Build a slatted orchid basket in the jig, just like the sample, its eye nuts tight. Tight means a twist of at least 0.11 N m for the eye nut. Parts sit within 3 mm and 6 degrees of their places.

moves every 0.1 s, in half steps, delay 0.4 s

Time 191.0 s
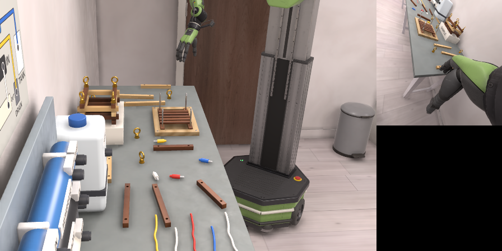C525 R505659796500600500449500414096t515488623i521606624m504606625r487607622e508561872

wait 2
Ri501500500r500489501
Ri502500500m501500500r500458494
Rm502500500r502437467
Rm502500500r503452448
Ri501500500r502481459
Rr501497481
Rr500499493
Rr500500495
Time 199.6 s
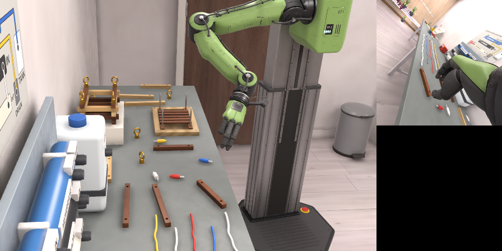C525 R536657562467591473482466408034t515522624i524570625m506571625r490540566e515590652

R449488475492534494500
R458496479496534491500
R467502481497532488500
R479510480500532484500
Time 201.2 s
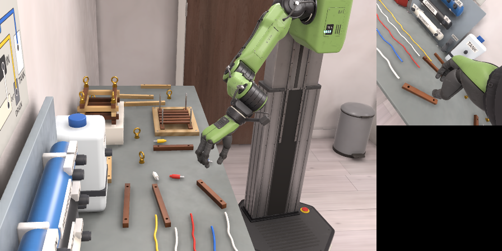C525 R528659538492600501412493453032t515523624i524570625m506570625r490540566e551623624

R502552491497496497500t500505500i500498500m500498500
R502574489497494495500t500502500
R500580490497492495500t500505499m500498499
R501578494499494494500t500499500m500500501
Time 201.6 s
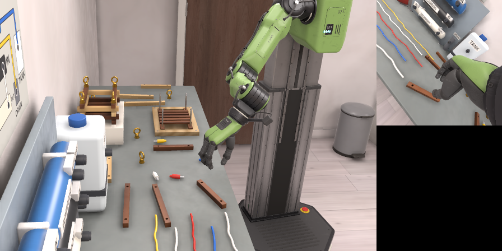C525 R529660538494600502412495453032t515523624i524570625m506570625r490540566e552623622

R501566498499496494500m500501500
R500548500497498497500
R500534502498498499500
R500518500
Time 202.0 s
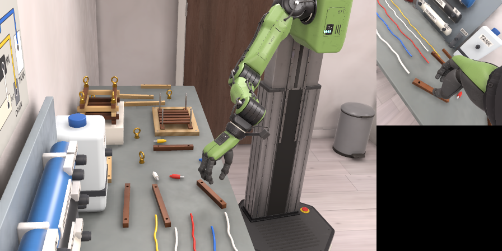C525 R530673535497600500414497450027t515527624i524568625m506568625r490540566e555625623

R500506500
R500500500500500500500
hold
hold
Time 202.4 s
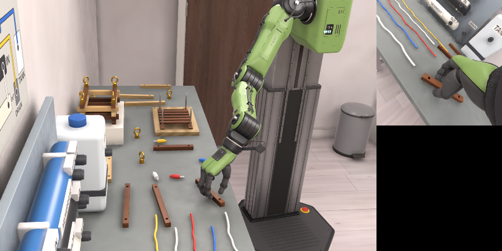C525 R530685535500600499415500448028t515525624i524568625m506569625r490540566e558627623

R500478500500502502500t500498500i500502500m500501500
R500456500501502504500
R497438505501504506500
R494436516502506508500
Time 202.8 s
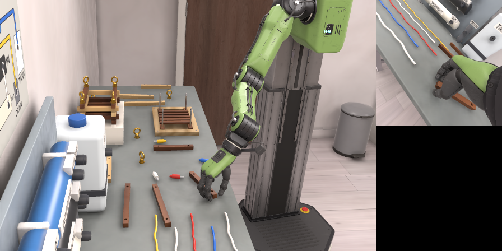C525 R530686535500600499415500447028t515525624i524568625m506569625r490540566e558627622

R485454530502506510500
R477480542502508510500
R477496542504508509500
R483498531504504507500
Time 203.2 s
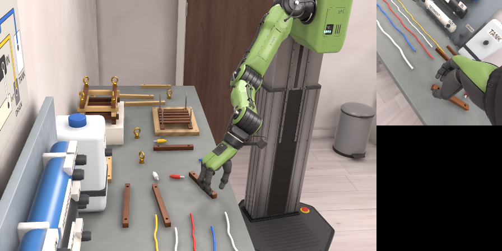C525 R529678535498600500414498449031t515524624i524570625m506570625r490540566e556626623

R492500516
R498500507
hold
hold
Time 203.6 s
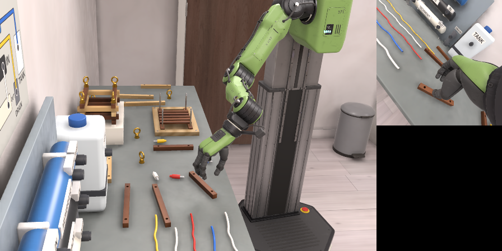C525 R525672543491600502412493454032t515524624i524570625m506570625r490540566e550626629

R498520509498500500500
R494540516t500505500i500498500m500498500
R495552515498498499500t500502500
R497548505497498497500t500505499i500498500
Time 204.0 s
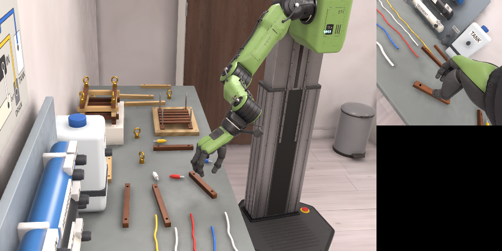C525 R524672545489599502412491454032t515524624i524570625m506570625r490540566e548626631

R500540502499498496500t500499500i500500501
R500528500i500501500
R502516500500498498500
hold
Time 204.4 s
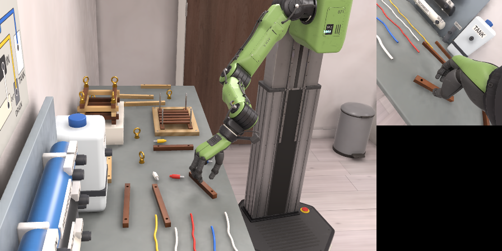C525 R523680548490599501412491453027t515526624i524568625m506568625r490540566e548628634

hold
hold
Rt500506501i498497501m498497501
hold
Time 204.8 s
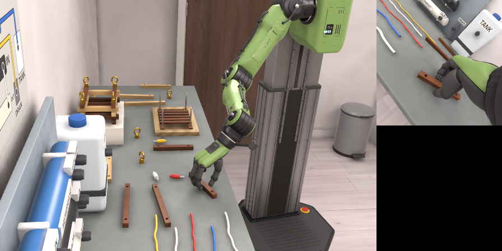C525 R523685548492600500412493452028t515526624i524569625m506568625r490540566e549630634

Rt501507500m498497500
Rt501506499i499497500m499497500
Ri500497500m500497500
Ri500497500m500497500
Rt500502500i500496500
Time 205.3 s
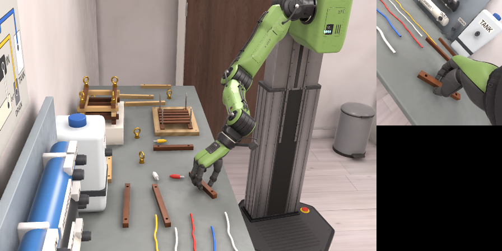C525 R523685548492600500412493452021t515531625i522567626m504566626r490540566e549630634

Rt500504499i499496499m500497500
Rt500506499i499495499m500497500
Rt500507498i499494498m500497500
Rt500508498m500496500
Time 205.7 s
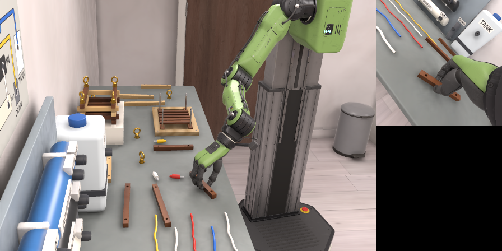C525 R523685548492600500412493452014t516534624i522563626m504563626r490540566e549630634

Rm500495499
R500496500
R500474500500502502500
R500448500499502506500
R502422500500502508500
R502406500502504510500
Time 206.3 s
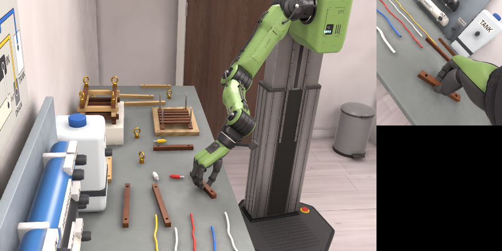C525 R523685548492600500412493452012t515534625i521561626m504561627r490540566e549630634

R502396500504506509500
R502394500504506509500
R502394500504504507500
R500392498505504505500
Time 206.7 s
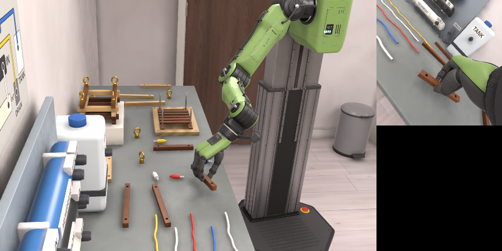C525 R523675548488599500412489453012t515534625i521561626m503561627r490540566e547628634

R500392498505504503500
R500392500504504501500
R500392500504502499500
R499390502
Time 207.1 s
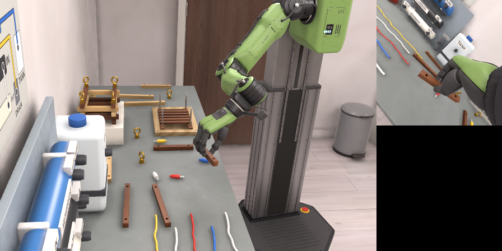C525 R523653547482598503411485456012t515534625i521561626m503561627r490540566e544622630

R500392502499496502500
R501394504493492506500
R501404504490488511500
R501420504489488513500
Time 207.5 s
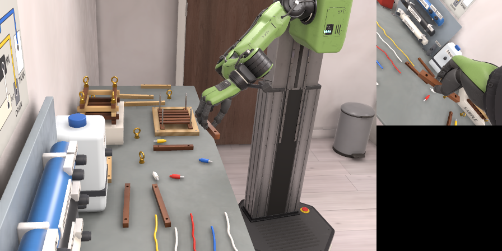C525 R523630547481598506410485458012t515534625i521561626m503561627r490540566e543614623

R502454501492492508500
hold
R500498500
hold
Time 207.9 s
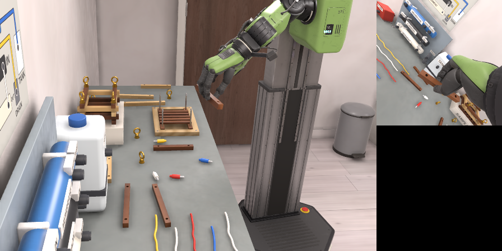C525 R523608548477597501413480454012t515534625i521561626m503561627r490540566e541606619

hold
B503500499
B509500497
R501502498 B516500495
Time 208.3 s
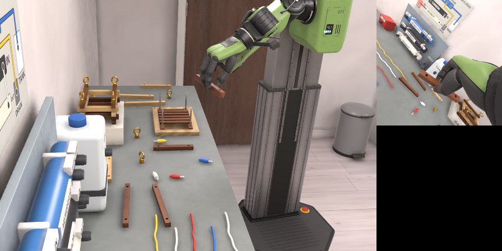C525 R523602548473596497416475452012t515534625i521561626m503561627r490540566e539604619

B523500493
B529500491
B535500489
B541499487
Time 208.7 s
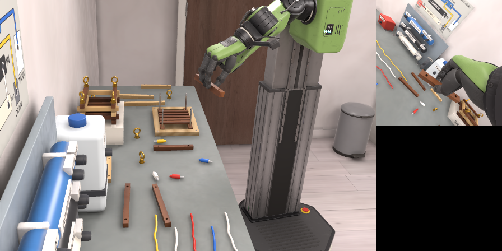C525 R523601547473596497416475452012t515534625i521561626m503561627r490540566e540604618

B546499486
B551499486
B556499486
B561499483
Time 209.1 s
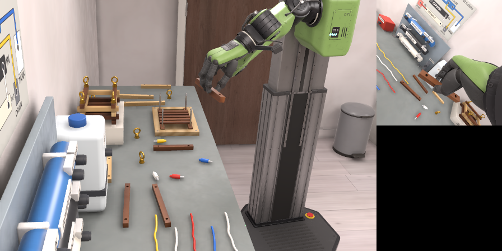C525 R523602538473596497415475454012t515534625i521561626m503561627r490540566e541604609

B564499482
B567499481
B570499480
B573499479
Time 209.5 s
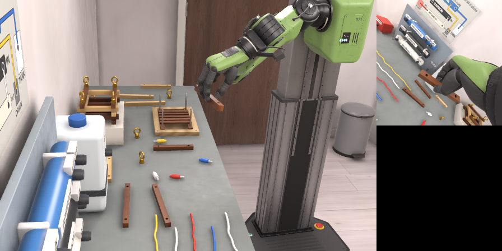C525 R521602523473596499413475458012t515534625i521561626m503561627r490540566e543604593

R500500500 B574498478
B575498478
B575499480
R498500501500500500500 B574499481
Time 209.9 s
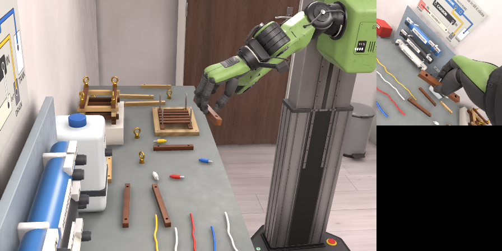C525 R520602502473596500410475463012t515534625i521561626m503561627r490540566e545604571

B574498478
B572498478
B570499481
R501500502 B568499483
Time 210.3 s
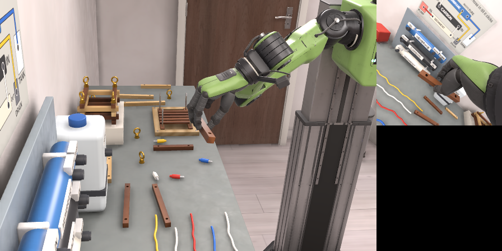C525 R516602478473596502408475469012t515534625i521561626m503561627r490540566e545604546

B565499482
R503498501 B561499482
B556499484
B551499485
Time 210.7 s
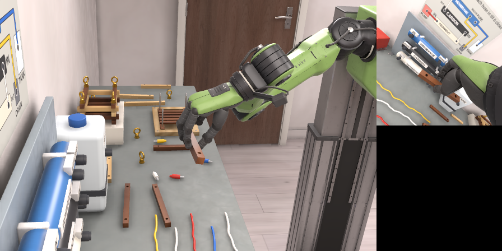C525 R510602456473596504407475474012t515534625i521561626m503561627r490540566e544604522

B546499487
B541499489
B536499491
B529499492
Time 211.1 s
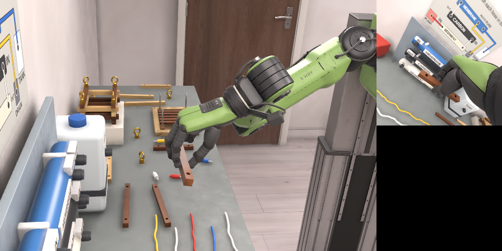C525 R505602437474596505405475479012t515534625i521561626m503561627r490540566e542604501

B523500495
R501498504 B516500497
B510500497
hold
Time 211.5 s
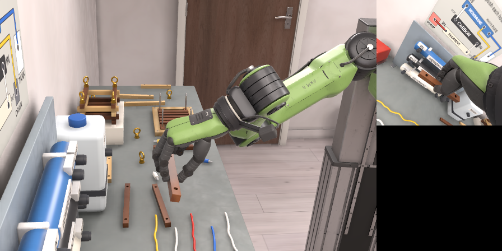C525 R501602425474596506405475483012t515534625i521561626m503561627r490540566e540604488

B500500493
B498500485
B497500474
B496500465
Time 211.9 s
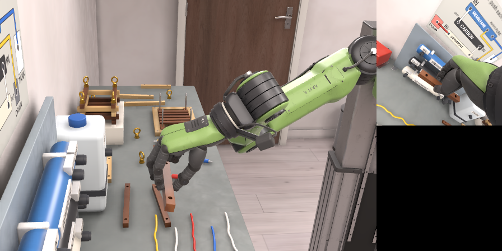C525 R499602419474596506404475484012t515534625i521561626m503561627r490540566e539604481

R498500501 B495500457
R498498504 B494500450
B494500442
B493500435
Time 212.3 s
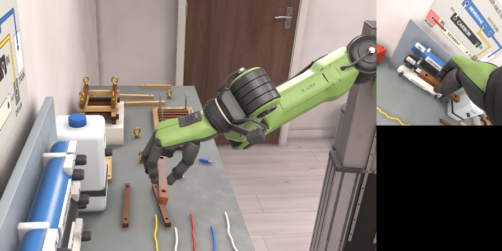C525 R495602426474596507404475488012t515534625i521561626m503561627r490540566e538604486

B493500430
B492500426
B491500421
B491500418
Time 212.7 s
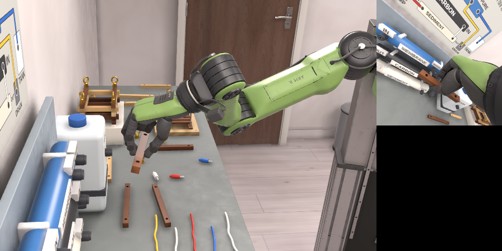C525 R482602452475596511403475502012t515534625i521561626m503561627r490540566e533604506

R502498504 B491500416
B491500414
R502500501500500500500 B490500415
B491500415
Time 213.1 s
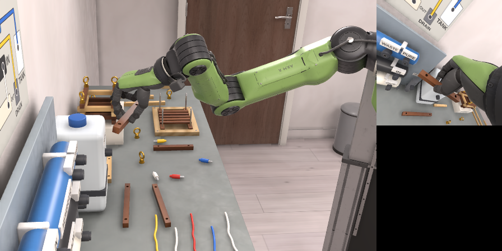C525 R470602494478596516406475522012t515534625i521561626m503561627r490540566e531604535

B491500417
B491500421
B492500426
R500498498 B493500431
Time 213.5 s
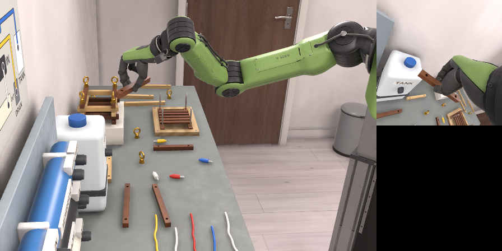C525 R467602544483596521414475545012t515534625i521561626m503561627r490540566e537604569

B493500438
R500500496 B493500445
B494500453
B496500461
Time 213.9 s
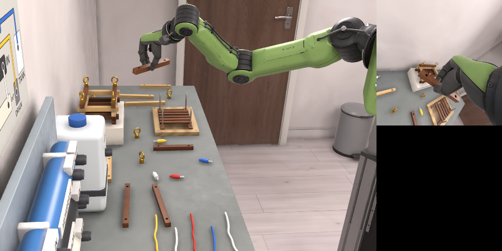C525 R476602590488596524427475563012t515534625i521561626m503561627r490540566e549604598

B497500470
B497500480
R498500496 B498500490
hold
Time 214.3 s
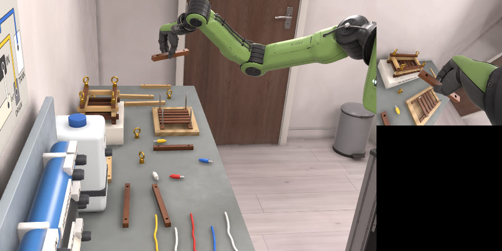C525 R489602620492596526438475574012t515534625i521561626m503561627r490540566e562604617

hold
R500500498
hold
hold
